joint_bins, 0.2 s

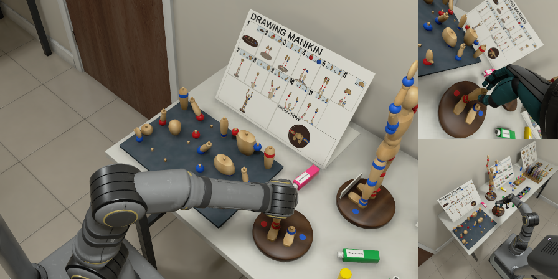R joints 62 11 29 108 37 46 -80, 456 -160 922, 1 0 -100, 92 39 1, 20, tips 13 24 104, 20 56 105, 5 57 105. Torso joints 451. Base. Camera -96 -493 1885, 46 47 -76, 71 -70 -1

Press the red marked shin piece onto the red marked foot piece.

126 128 127 124 123 132 134 61 128 128 128 128 128 128 128 127 128 128 128 128 128
